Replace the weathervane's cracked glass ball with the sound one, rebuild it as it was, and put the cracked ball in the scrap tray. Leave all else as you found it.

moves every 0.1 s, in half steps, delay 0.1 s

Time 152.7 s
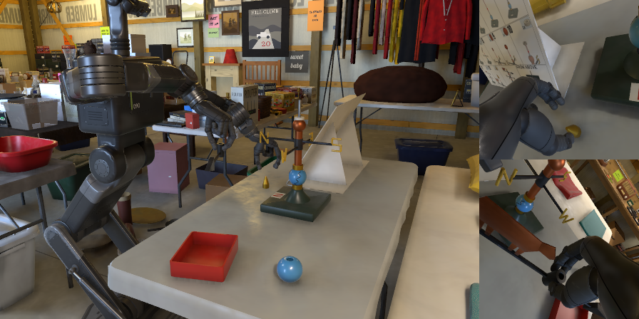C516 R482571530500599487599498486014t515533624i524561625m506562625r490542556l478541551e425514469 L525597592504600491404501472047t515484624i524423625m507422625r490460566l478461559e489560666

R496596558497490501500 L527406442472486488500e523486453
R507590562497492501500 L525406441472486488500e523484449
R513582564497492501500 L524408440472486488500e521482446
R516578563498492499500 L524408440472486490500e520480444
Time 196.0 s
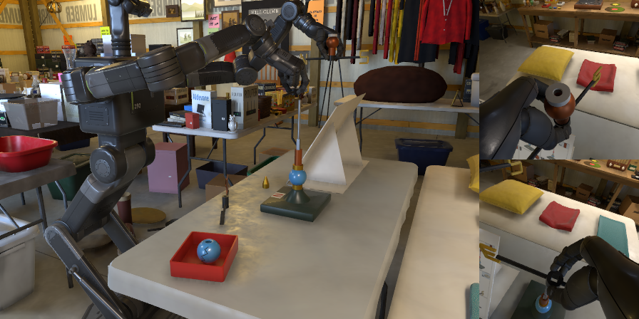C516 R543525551520590539588501453020t515527624i524562626m506562625r490543556l478542551e451506497 L578504592509585448401500483020t515472624i524437625m506436626r490457556l478458551e503517649

R512506502499502497500
R503518499
R498522499
R496514499
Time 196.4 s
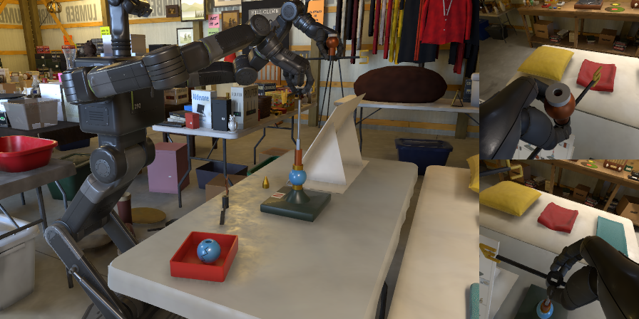C516 R545528552521590538588500453020t515527624i524562626m506562625r490543556l478542551e452508498 L577503592509585448401500483020t515472624i524437625m506436626r490457556l478458551e503517649

hold
hold
hold
hold
hold
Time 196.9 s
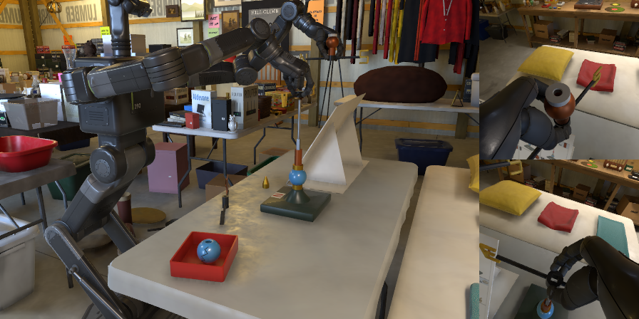C516 R545529552521590538588500453020t515527624i524562626m506562625r490543556l478542551e452508498 L577503592509585448401500483020t515472624i524437625m506436626r490457556l478458551e503517649

hold
R495496496
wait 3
R498498499
R499500497497500501500 Lt501479493i497512496m500510496
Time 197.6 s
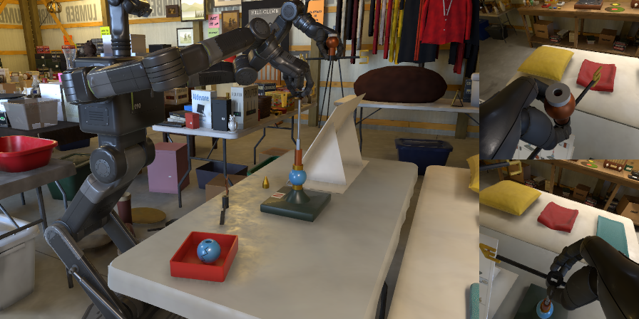C516 R545529551521590538588500453020t515527624i524562626m506562625r490543556l478542551e452508498 L577503592509585448401500483020t515472624i524437625m506436626r490457556l478458551e503517649

R499502497495498502500
R499502497495498502500
R499510497
R497522497
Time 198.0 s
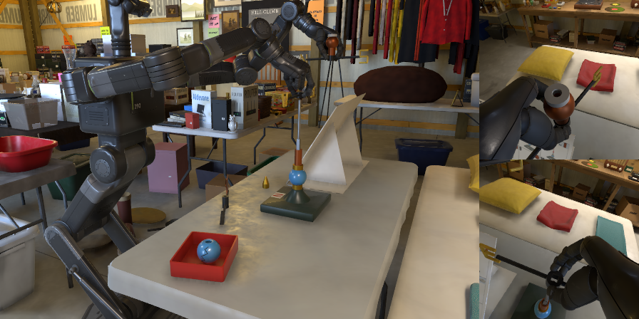C516 R545530551519591536588500453020t515527624i524562626m506562625r490543556l478542551e452508499 L577503592509585448401500483021t515472624i523437625m507435626r490457556l478458551e503517649

R496538499
R496552499
R496574499
R497590497
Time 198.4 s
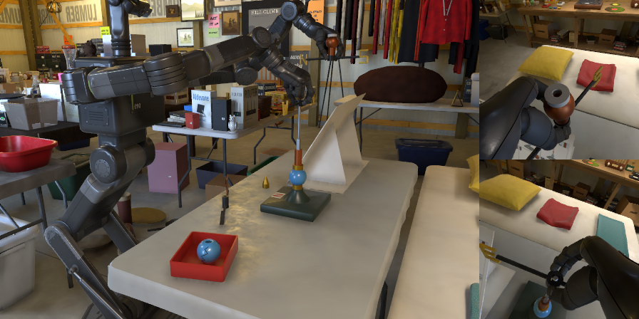C516 R545539551519591536588500453020t515527624i524562626m506562625r490543556l478542551e452514497 L577503592509585448401500483021t515472624i523437625m507435626r490457556l478458551e503517649

R496604499
R496604499
R496590499
R496572499
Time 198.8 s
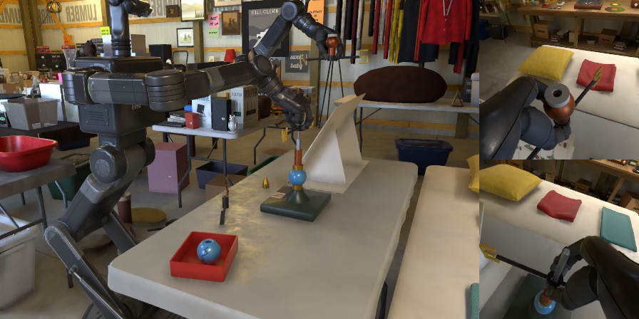C516 R545560551519591536589500453020t515527624i524562626m506562625r490543556l478542551e451525495 L577503592509585448401500483021t515472624i523437625m507435626r490457556l478458551e503517649

R496548499
R496532499t503523493m499490496
R496512499
R496502499
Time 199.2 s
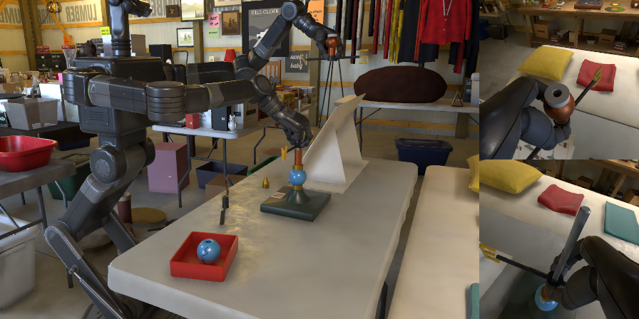C516 R545570551519591536588500453020t515527624i524562626m506562625r490543556l478542551e451529495 L577503592509585448401500483021t515472624i523437625m507435626r490457556l478458551e503517649

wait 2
R496498499t501512497i499494498m500495498
R496500499t499500500i500499500m500499500 L494496498
Rt500499500i500501500m500501500 L490500492500498500500
R497496497t500499500i500502500m500502500 L483504483500496500500
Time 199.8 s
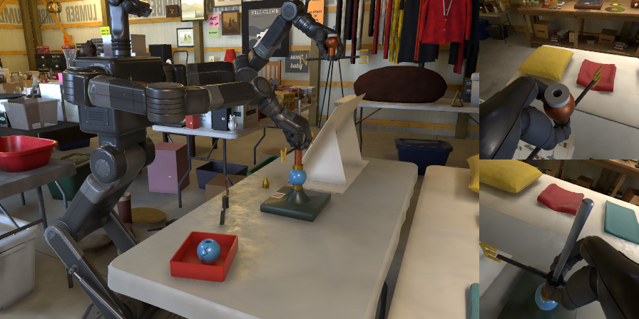C516 R545571551519591536588500453022t515525625i525563626m505562626r490543556l478542551e451529495 L577503592509585448401500483021t515472624i523437625m507435626r490457556l478458551e503517649

R494486494t500499500i500502500m500502500 L471512468500492500500
R490472486t500498500i500503500m500503500 L457518453500490500500i499511496e501520492
R483454477498498499500t500493500i499509500m500509500r500500503l500499503 L446526438500486500500e501524485
R474444472t500489500i499514500m500514500r500499504 L436530428500482500500
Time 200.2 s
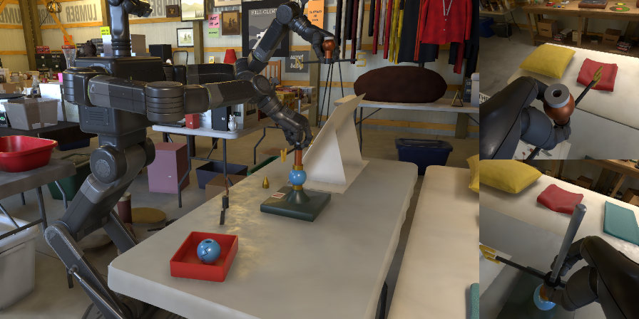C516 R544567549519591536588500453028t515523625i524566626m505566626r490543556l478542551e450526493 L571507585512585448403500477021t514472624i523437625m507435626r490457556l478458551e503521648

R464454476496494501500t500485500i499516500m501517500r500498507l501498506 L433534421500482500500
R452480485493490502500t500486499i500515499m501516499 L431534420500482500500
R435512498489486502500t500492499r500501503l500500503 L432536423500482500500
R419534507483480505500m500505500r500500502l500500502 L434534423500480500500
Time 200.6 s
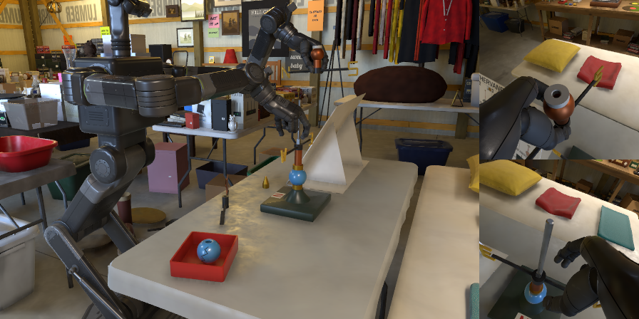C516 R537561545517593533591498458064t514507624i524586626m506586625r490541563l478539557e445523486 L559515569519585450407500464021t514472624i524437625m507435626r490457556l478458551e503527638

R406548513481476506500r500500502 L438532429500482500500
R402552514481476506500r500499502 L444530437502486501500e492506444
R402554514481476506500l501500501 L459532455502490501500e493510461
R401554515478474507500 L472534471500492500500t503479493e494516476
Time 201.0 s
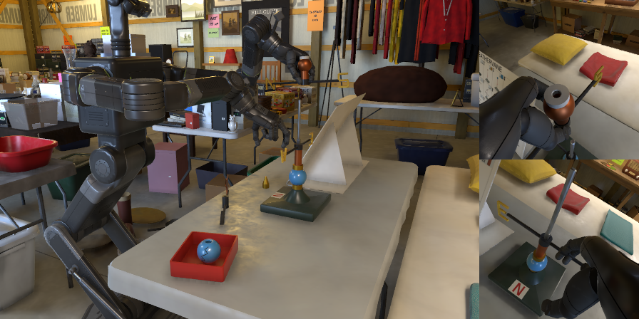C516 R517571547510597522596496473068t514505624i524588625m506589625r490541565l478539559e439525479 L547522555525585454412501453021t514472624i524437625m507435626r490457556l478458551e502529627

R400554517478474507500 L486532486e496518488
R400554517478476507500 L493524495e498516499
R407554516481476506500 L497510501499500502500
R414558516483478507500
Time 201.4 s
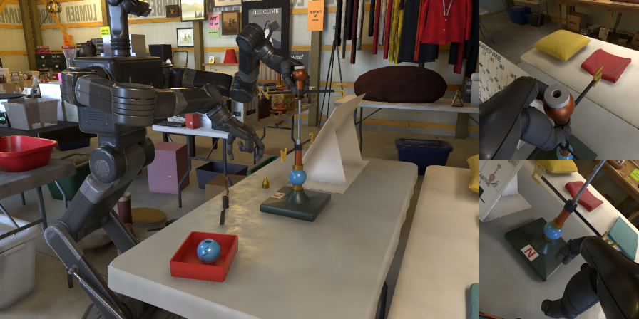C516 R497583549503600508600498491068t514505624i524588625m506589625r490541566l479539559e435528476 L545529552527585454413501451021t515472624i524437625m507435626r490457556l478458551e501532626

R432568512486484503500
R457570508490490503500
R480560503 L497498501
R493540502
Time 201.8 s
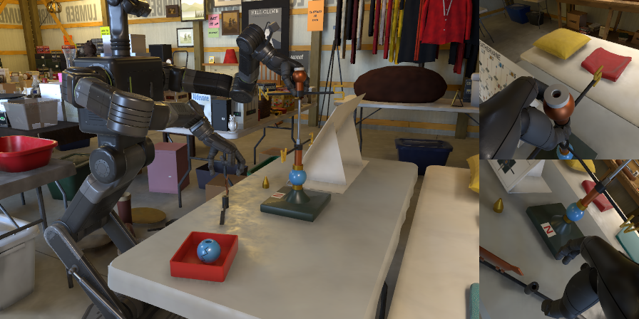C516 R485596551500600500600500502068t514505624i524588625m506589625r490541566l479539559e434535476 L545529552526585454413500451021t515472624i524437625m507435626r490457556l478458551e501532626

R497518501
hold
hold
hold
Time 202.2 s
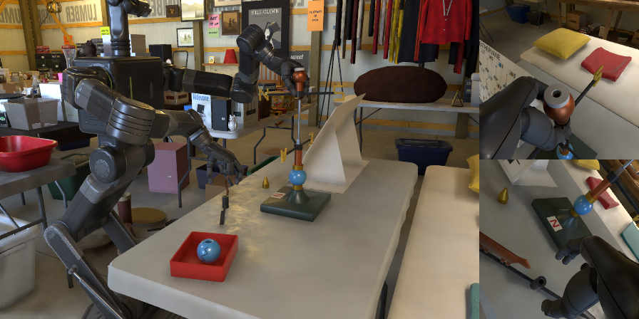C516 R485600551500600500600500502068t514505624i524588625m506589625r490541566l479539559e434537477 L545529552526585454413500451021t515472624i524437625m507435626r490457556l478458551e501532626

hold
R501498503 L499496504
L501496504
R501498504
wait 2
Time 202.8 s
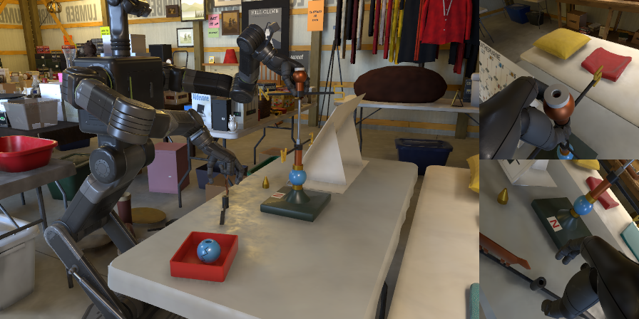C516 R485600551500600500600500502068t514505624i524588625m506589625r490541566l479539559e434537477 L545529552526585454413500451021t515472624i524437625m507435626r490457556l478458551e501532627

hold
R497512501t501508501i500494500m500494500 L497498501504500501500
R499530502500502500500t501513501i500488500m500489500 L499502502505500504500
R500556500500504500500t500513500i500487500m500488500 L500508500507500505500
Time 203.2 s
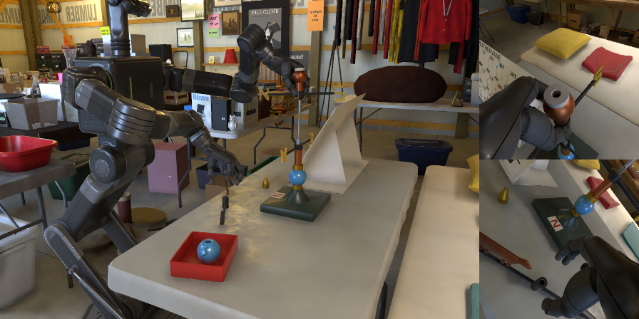C516 R485603551500600500600500501056t515512625i524582625m506583625r490541566l479539559e434539477 L545529552525586456413500451021t515472624i524437625m507435626r490457556l478458551e501532626

R500572500500506500500t500510500i500488500m500488500 L500516500505500504500e501492503
R500564500500506500500t500509500i500488500m500488500 L497528501503500503500e503496514
R499542502t500509500i500488500m500488500 L499540504e502512518
R499520502501502498500t500510500i500488500m500487500 L499562504e498534516
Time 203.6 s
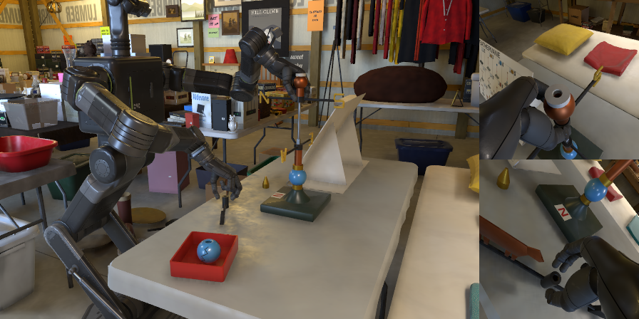C516 R485616551499600500600501498027t515525625i524566625m506567626r490541566l479539559e434546480 L545536552523588458413499450021t515472624i524437625m507435626r490457556l478458551e502532628

R499506502t500511500i500495500m500494500 L499578502e493548519
Rt500504500i500495500m500495500 L497594501e491556520
Rt500503498i499497499m500497498 L497596501t504479493i498510497m499511496e489556519
Rt501510496i498493498m500493497r500500498l500500498 L497588501e489550517
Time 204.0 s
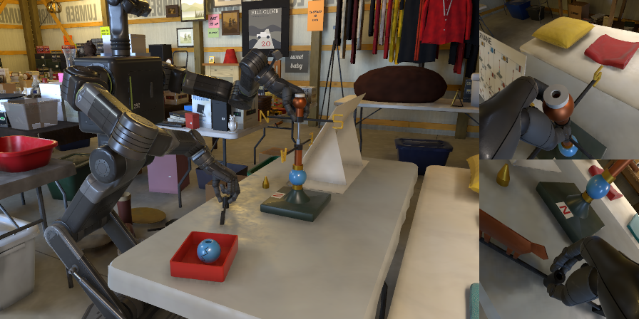C516 R486617551500600500600500497016t515529625i524560626m506560626r490541566l479539559e433547480 L545555552523588458413499450021t515472624i523437625m507436626r490457556l478458551e500543632

Rt502519493i498491496m499491495r500500497 L497566501e490536511
Rt502521493i499491497m499490496r500500497l501500497 L497546501e493526508
Rt502521493i499490496r500500497 L497526501e494516504
Rm500490496r500500497l501501498 L497512501e497508501
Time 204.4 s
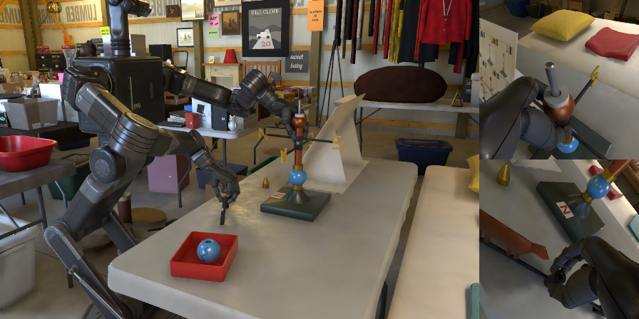C516 R486617551500600500600500497013t515531624i524559625m506560625r490540562l479539556e433547480 L545566553523588458413499450021t516472624i523436625m506436626r490457556l478458551e498549634

Rr500500497l500500498
Rt501514496i498493498m500493497r500500497l500500498 Lt501479493
Ri498494498l500500498
Rr500501497l500501498
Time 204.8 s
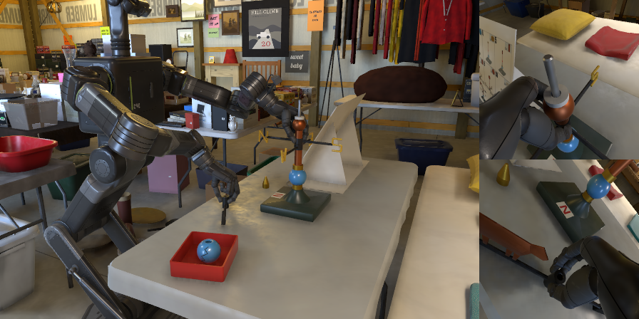C516 R486617551500600500600500497014t515531624i524559625m506560625r490540559l479540554e433547480 L545566552523588458413499450021t516472624i523436625m506436626r490457556l478458551e498549634

Rl500501498 L497498501t501489497i499506498m500505498
Lt501500500i500500501m500501500
L497500501t500501500i500499500m500499500
Ri499493498r500501499l500501499 Lt500501500i500499500m500499500
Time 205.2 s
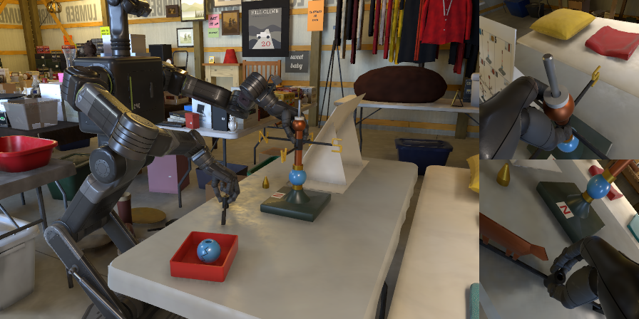C516 R486617551500600500600500497014t515530624i523559625m506560625r490541557l478541552e433547480 L545567553523588458413499450024t516474625i523435626m506435626r490457556l478458551e498550634

L496494505t500501499i500498499m500498499
L491484514t500502500i500497500m500497500
L483470530t500508500i500492500m500491500r500502503l501502502
L474456544t500512500i500487500m500487500r500503504l500501502
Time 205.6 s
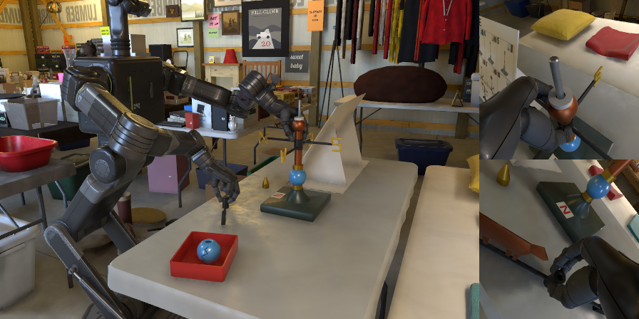C516 R486617551500600500600500497014t515530624i524559625m506560625r490542556l478542551e433547480 L544564555523588458413499450032t516477624i523431626m506430626r490457557l478458551e498549636

R497492501 L472454547t499516500i500484500m500484500r500502506l500501504
R497482501 L479466539t499514500i500486500m500486500l500501503
R500464500 L487488536504504501500l501502504
R500446500 L491512542510510501500r500500502l501501503e500498542
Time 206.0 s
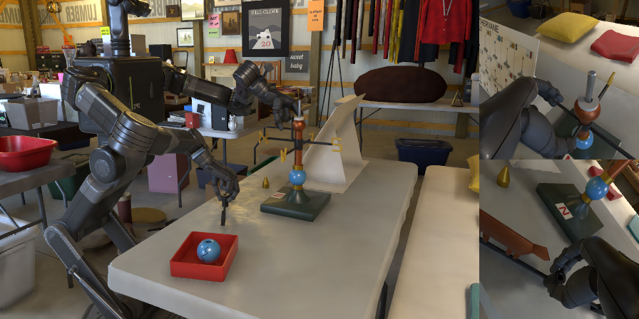C516 R485614551500600500600500497014t515530624i524559625m506560625r490542556l478542551e434545479 L539558564522588458413499451066t515494624i523413626m507412626r490460562l478460556e499548643

R498436495t501515495m500492496r500501499 L490534556516516504500t500501500r500500502l501501504e495504562
R490440486498502499500t501517495i498492497m500491496 L485554571521522506500r500500502l500500502e487510578
R486442469497504501500t501519494i498491497m499490496 L477568577525526507500r500500502l500500502
R484436456499506502500t501520493i498490496m499489495 L470578572528528506500
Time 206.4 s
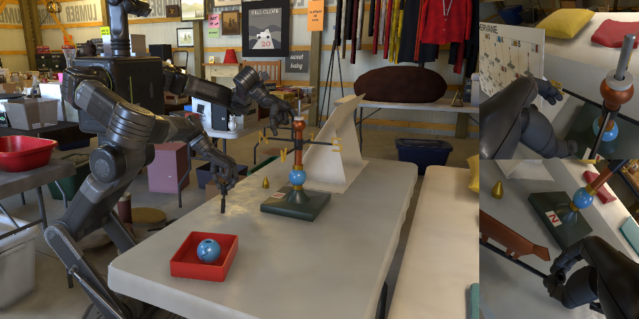C516 R484602548500600500600500496013t515531624i523559625m507560626r490543556l478542551e432538476 L537568577514594468407502464068t515495624i523412626m507411626r490460565l478461559e497550658

R484424445500506500500t502520493 L465586562528530506500
R485414441500508500500 L461590554527530508500
R491406442500508500500 L461590550525528507500e475512557
R500402447499510502500 L461592550526528505500e475508551
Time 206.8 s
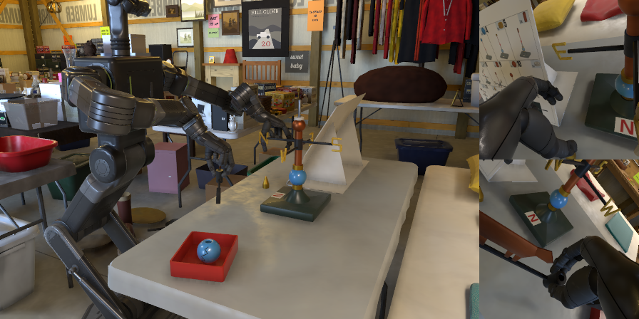C516 R482585536500600500600500491013t514531624i523558625m506560626r490543556l478542551e423527467 L529587590505599485401503485068t515495624i523412626m507411626r490460566l478461560e491553671

R512400455497512501500 L464592547524526504500
R525396465498512499500 L469590538519522505500
R539398476498514499500 L479578524513514505500
R549402488499514502500e527440518 L490556511
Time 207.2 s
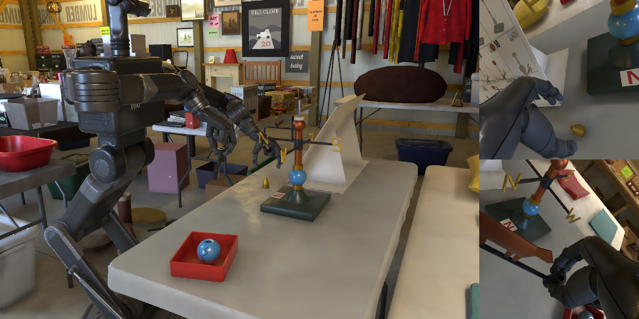C516 R486565529500600499598499482013t514531624i523558625m506560626r490543556l478542551e420516466 L523606598500600499400500501068t515495624i523412626m507411626r490460566l478461560e486557678

R561408503499514502500 L497530503502502501500
R568412512498514499500 L497512501
R573422522498514499500
R578426530498514499500
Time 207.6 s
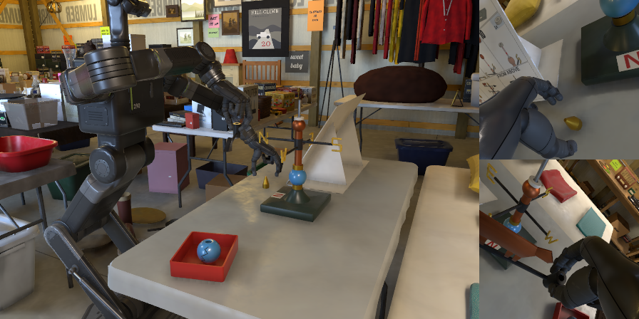C516 R500547530499600499596500472013t514531624i523558625m506560626r490543556l478542551e430505474 L522610599500600500400500502068t515495624i523412626m507411626r490460566l478461560e485558678

R581434535498512499500
R583438541498512499500
R583444542498512499500
R584446543499512497500
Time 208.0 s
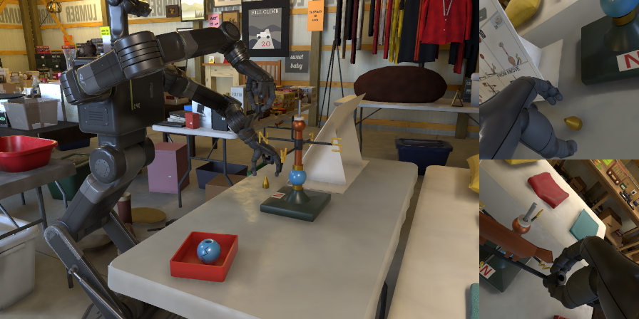C516 R518535538498600498593501464013t514531624i523558625m506560626r490543556l478542551e443498489 L522610599500600500400500502068t515495624i523412626m507411626r490460566l478461560e485558678

R584446543499512497500
R586446544499512497500
R579450541499512497500
R570456536499510497500t504520493i499492497m499488494
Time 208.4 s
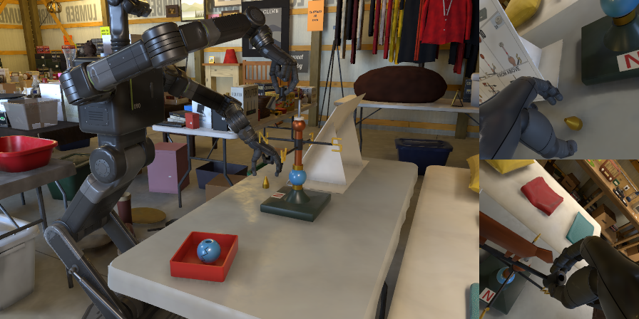C516 R536525548498600498590501456013t514531624i523558625m506560626r490543556l478542551e453493511 L522610599500600500400500502068t515495624i523412626m507411626r490460566l478461560e485558678

R554470526499508497500
R538490518
R521506507499504497500
R508516501
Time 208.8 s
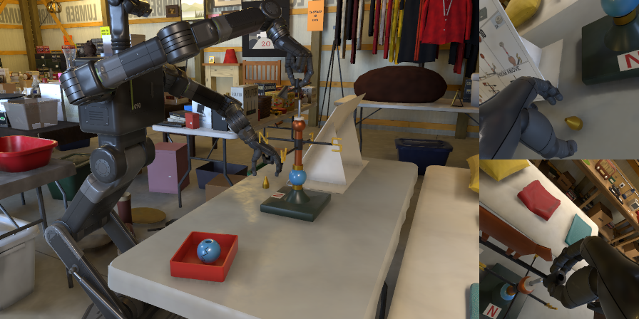C516 R545522552498600497588500452013t516531624i524559625m506560625r490543556l478542551e457493525 L522610599500600500400500502068t515495624i523412626m507411626r490460566l478461560e485558678

R503516499
hold
R496500499
hold
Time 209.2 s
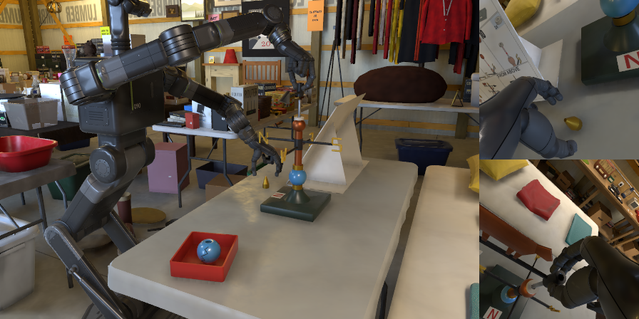C516 R546525552499600497588500452013t516531624i524559625m506560625r490543556l478542551e457494525 L522610599500600500400500502068t515495624i523412626m507411626r490460566l478461560e485558678

hold
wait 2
R495496496t502519494i498491497 L499498497
L497498497
hold
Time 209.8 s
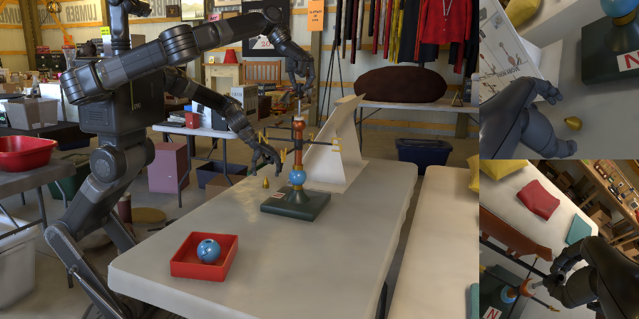C516 R545525552499600497588500452013t516531624i524559625m506560625r490543556l478542551e457494525 L522610599500600500400500502068t515495624i523412626m507411626r490460566l478461560e485558678

hold
hold
R496500499498502499500 L498520499t500494500i500504500m500505500
R496504499496506499500 L498540499t500488500i500510500m500511500
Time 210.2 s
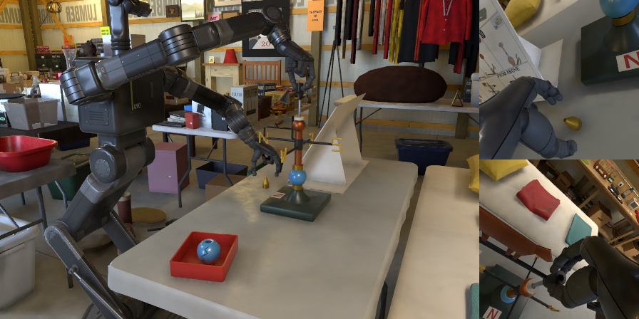C516 R545525552499600497587499452013t516531624i524558625m506560625r490543556l478542551e457494525 L522611599500600500400500502066t515494624i523413626m506412626r490460566l478461560e485559677

R497510501496508501500 L498552499t500488500i500511500m500512500
R497518501496506501500 L500548500t500489500i500511500m500513500e493514495
R496528499 L497532501t500490500i500512500m500513500e497506497
R497538497498502499500 Lt500491500i500513500m500513500
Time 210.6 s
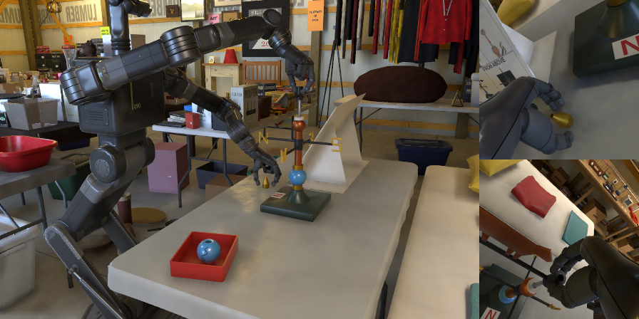C516 R545529552499600494585498448013t516531624i524558625m506559625r490543556l478542551e458495526 L523621599500600500400500502036t515479624i523428626m506429626r490460566l478461560e484562677

R497548497 L497498497t500490500i500512500m500507499
R496550499 Lt500490500i500507499m500507499
R496538501 Lt500499499i500502499m500503499
R496526501t501520493 Lt501493497i499504498m500506498r500500499l501500498
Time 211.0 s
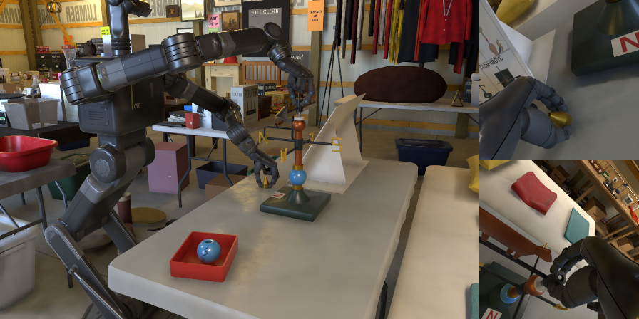C516 R545539552499600494585498448013t516531624i524558625m506560625r490543556l478542551e459500523 L522621599500600500400500502020t515472625i524437626m507437626r490460566l478461560e484562677

R496510499 Lt502484494i499508497m499509496r500500497
Lt502480494i499509497m499510496l501500497
Lt502480494i499510497m499511496r500500497
Lr500500497l501500497
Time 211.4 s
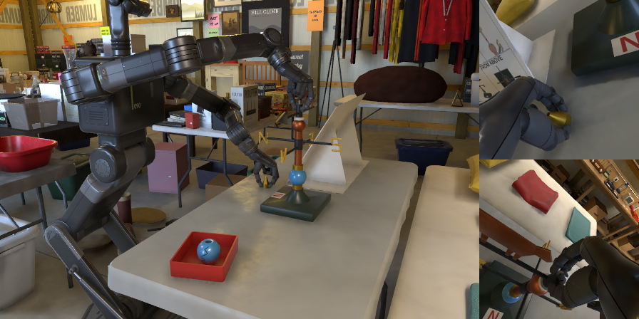C516 R545541552499600494585498448013t515531624i524558625m506560625r490543556l478542551e459501523 L522621599500600500400500502018t515471624i524438625m506438625r490460563l479461557e484562677

Li498510497
R496498499t500510497i499496498m500494497 Lr500500497l500500498
R496500499t500501500i500499500m500499500 Ll500500498
Rt500499500i500501500m500501500 L498490499r500499497l500499498
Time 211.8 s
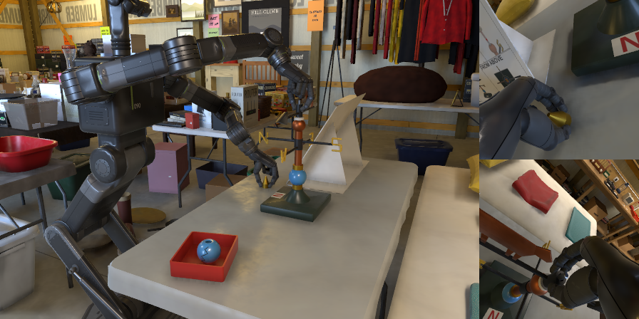C516 R545541552499600494585498448014t515530624i524559625m506560626r490543556l478542551e459501523 L522621599500600500400500502018t515471624i523439625m506439625r490460559l479461554e484562677

Rt500499500i500502500m500501500 L498480499
R496492499t500498500i500502500m500502500 L498462499
R496480499t500498500i500503500m500502500 L498444499r500499498l500499499
R496458499t500492500i500509500m500509499r500499504l500499503 L501426492501504498500
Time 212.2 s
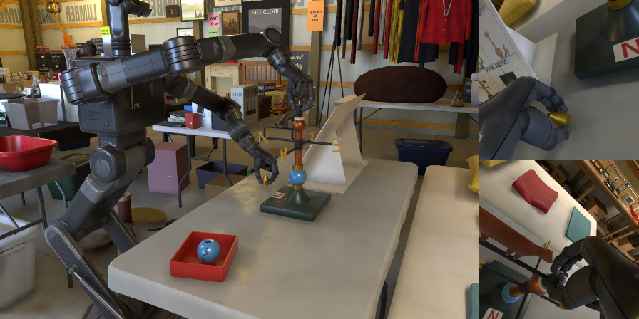C516 R545540552499600494585498448019t515528624i524562625m506563626r490543556l478542551e459500523 L522615599500600500400500502018t515471624i523439625m506439625r490459557l479460552e485560677

R496432499t500488500i500514500m500514499 L501418479501510498500
R496414499t500484500i500518500m500517500r500498506l501498506 L501412467500516500500r499498499l500499499e526466486
R492410497t500487500i500515500m500514500r500499504 L502406460500522500500e531460479
R487422489t500493500r500500504l500500503 L503398456500524500500
